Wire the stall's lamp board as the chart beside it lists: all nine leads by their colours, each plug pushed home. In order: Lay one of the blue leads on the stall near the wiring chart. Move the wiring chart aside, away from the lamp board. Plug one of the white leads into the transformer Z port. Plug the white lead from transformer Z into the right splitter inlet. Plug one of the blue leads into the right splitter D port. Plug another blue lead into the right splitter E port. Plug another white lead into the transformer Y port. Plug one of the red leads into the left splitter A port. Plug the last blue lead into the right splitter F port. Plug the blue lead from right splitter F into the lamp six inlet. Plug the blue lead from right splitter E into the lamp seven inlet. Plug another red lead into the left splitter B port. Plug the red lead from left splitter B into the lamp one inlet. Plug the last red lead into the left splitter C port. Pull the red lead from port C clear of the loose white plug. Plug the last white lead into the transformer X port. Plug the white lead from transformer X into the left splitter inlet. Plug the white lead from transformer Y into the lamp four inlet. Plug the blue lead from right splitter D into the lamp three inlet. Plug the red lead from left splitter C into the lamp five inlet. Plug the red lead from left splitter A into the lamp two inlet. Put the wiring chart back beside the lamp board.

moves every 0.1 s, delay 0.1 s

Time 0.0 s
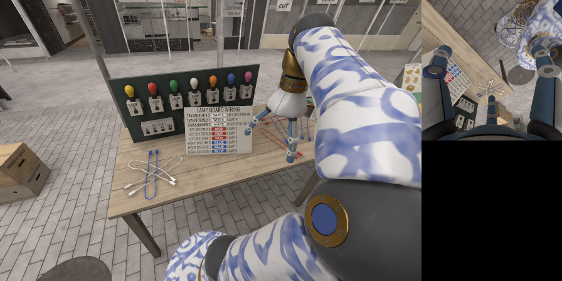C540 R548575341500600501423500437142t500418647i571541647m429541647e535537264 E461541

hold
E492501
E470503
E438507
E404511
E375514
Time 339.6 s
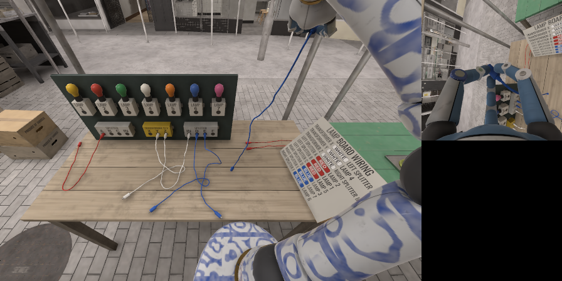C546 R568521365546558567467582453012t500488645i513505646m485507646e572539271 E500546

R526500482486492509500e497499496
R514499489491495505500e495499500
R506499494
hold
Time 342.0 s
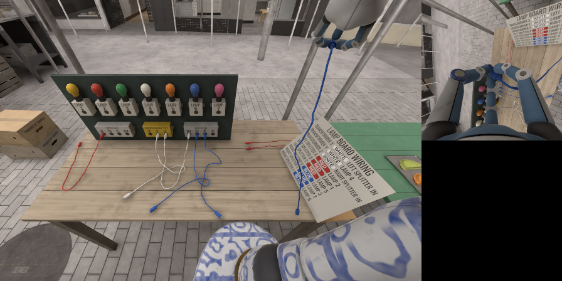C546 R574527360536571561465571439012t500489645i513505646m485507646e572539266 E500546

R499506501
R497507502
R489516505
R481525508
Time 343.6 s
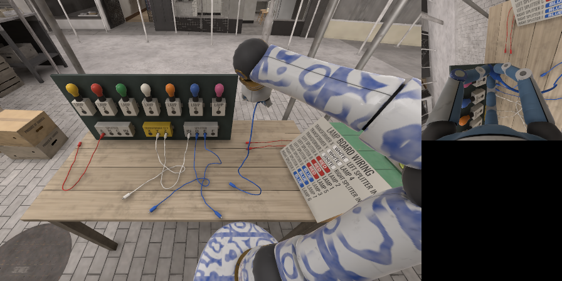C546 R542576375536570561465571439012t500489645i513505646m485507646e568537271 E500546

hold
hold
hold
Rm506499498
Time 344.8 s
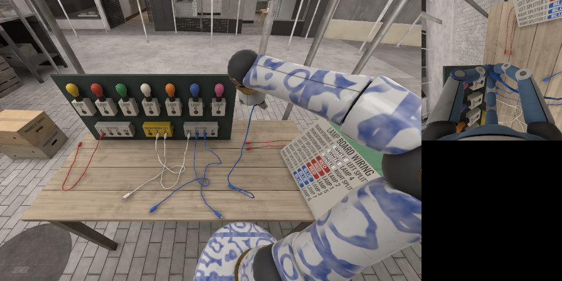C546 R543582382539570560470571437012t500489645i513505646m485507646e566538279 E500546

R498525521498499495500e497507529
R496530523498499494500e496510533
R493536525498498493500e494513538
R489543527497498492500
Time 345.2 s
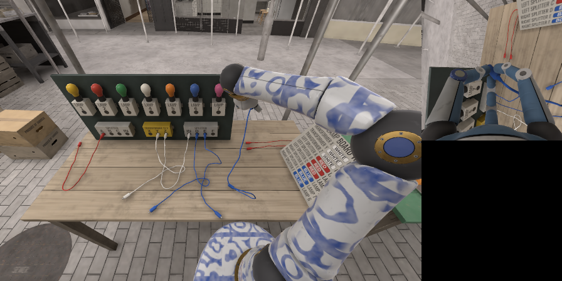C546 R541594392544568558477571434012t500489645i513505646m485507646e564542293 E500546

R485550527497497491500
R480557527497496490500e480523546
R476563524497494489500e473525545
R471567521497492489500e466526543
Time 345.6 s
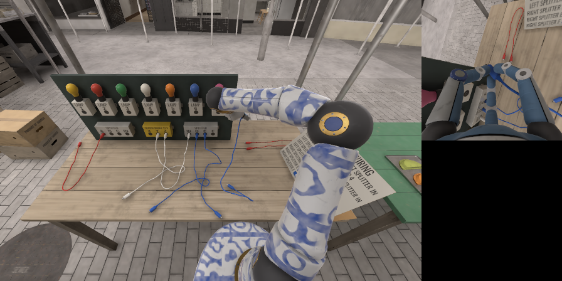C546 R534617403551564557490570430012t500489645i513505646m485507646e556552312 E500546

R468569517498491489500e460527539
R466568514498490488500e455528533
R466564509498488489500e453527526
R467556506499487489500e454524518
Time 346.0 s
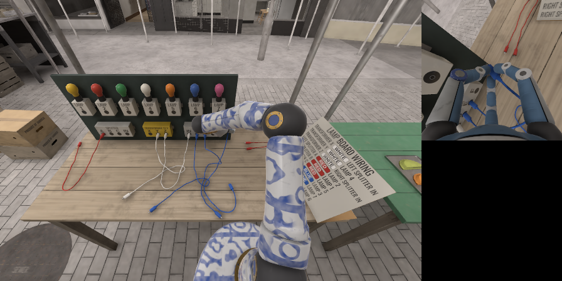C546 R521644409553558562512567427012t500489645i513505646m485507646e539563326 E500546

R469548503499486490500e455520511
R471539502499486491500e459516505
R475530502500487493500e464512501
R479522501500488494500e470508498
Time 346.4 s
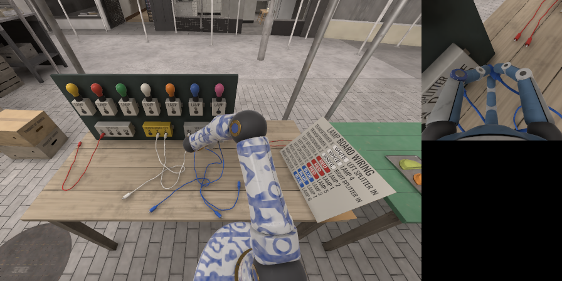C546 R509661411548551571534564431012t500489645i513505646m485507646e521571329 E500546

R483515501500490496500e477506497
R488509500500493497500i494499498m506498498e484504497
R494505500e491502498
hold
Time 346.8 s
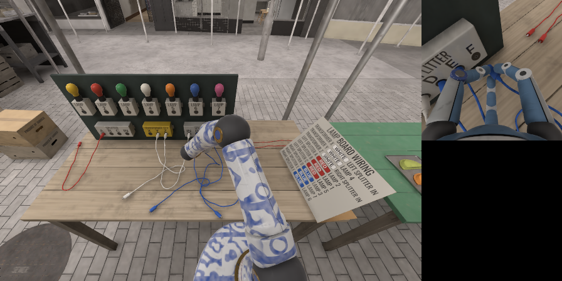C546 R503665412543549576545562435012t500489645i513505646m485507646e514573328 E500546

R500500500500499500500
Rt500501500
hold
R500500501t500503499i492498497m508497497
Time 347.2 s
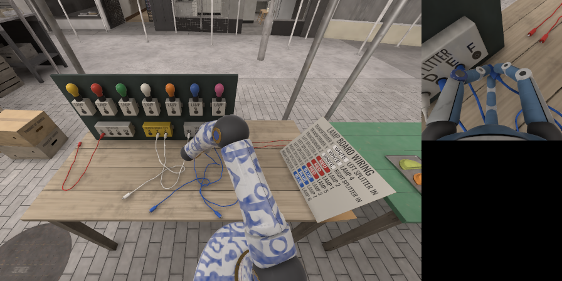C546 R503666412542549576545562436012t500489645i513505646m485507646e514572328 E500546

R499499506499502500500t500504498i490497495m510496495
R499499513498503500500t500505498i489496495m510495495
R498498517498503500500
R498498516498502500500
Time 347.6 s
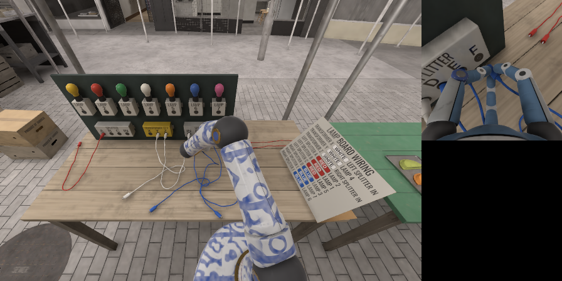C546 R503665416545550574543560433010t500491645i512505646m486506646e513575330 E500546

R499499509m511496495
hold
hold
hold
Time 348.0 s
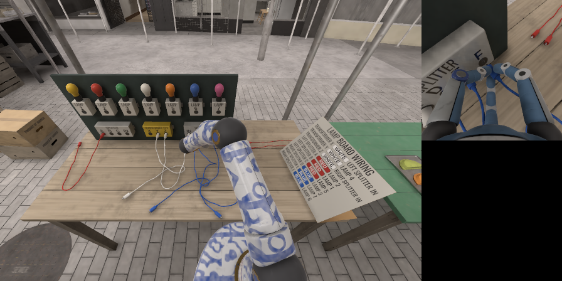C546 R503665419545551573543560432010t500491645i512505646m486506646e513576330 E500546

hold
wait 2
R500499501502499500500
R500499503504497500500
R500500504503497500500
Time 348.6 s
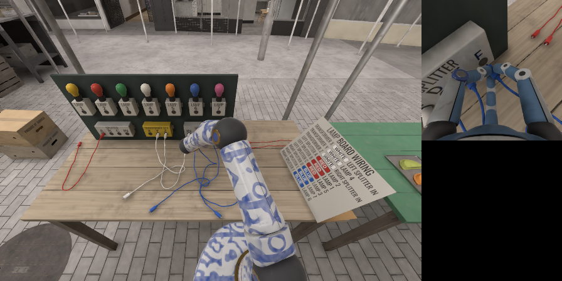C546 R503665419544550575543561434010t500491645i512505646m486506646e513576330 E500546

R500500504
R500500504
R500499504
R500500504
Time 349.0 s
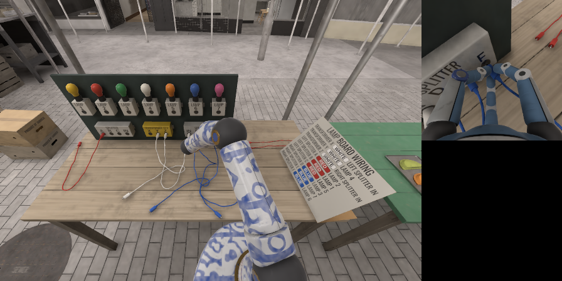C546 R502665421543548576545562436009t500491645i512505646m486506646e513577331 E500546

R500500504
hold
hold
hold
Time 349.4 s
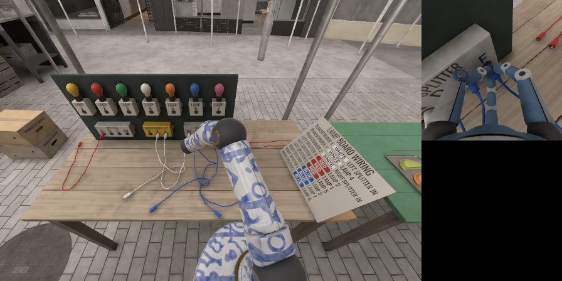C546 R502665422543549576545562435009t500491645i512505646m486507646e513577331 E500546

R501500503t500505498i488495494m513494494
R500499503500499500500t500505497i487495493
R500499504
R500500505m513493493
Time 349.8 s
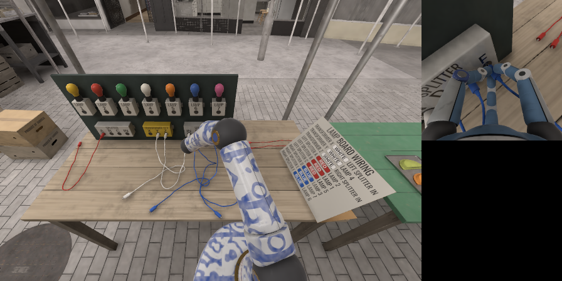C546 R502664422542549576545562436008t500493644i512505646m486507646e513577331 E500546

R501500505
R501500505
R501500505
hold
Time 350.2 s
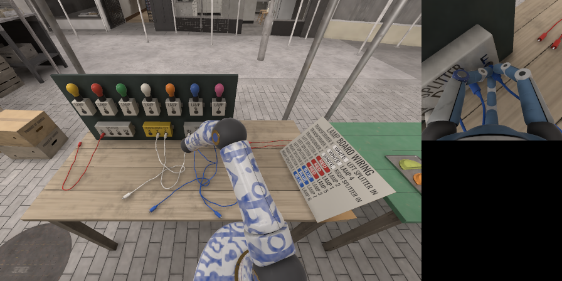C545 R502664423542549576545562436007t500494643i512504646m486508646e513577331 E500546

Rt500503499
hold
Rm513493494
R501500502t500497500i493498496m508496496
R502500500t500488502i502504500m499501499
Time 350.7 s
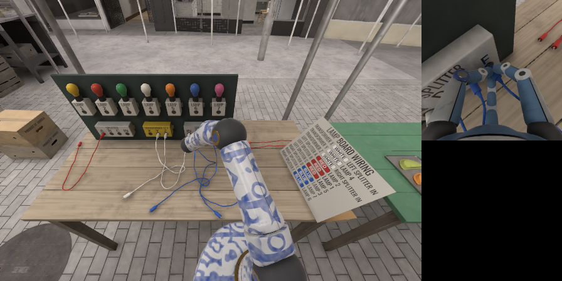C545 R502664423542549576545562436007t500493643i512504645m486507646e513577331 E500546

Rt500482503i509508501m493505500
R501500501t500485503i509509502m492505501
Ri508507501m492505501
R500500500501500500500t500493502i504503501m494503501
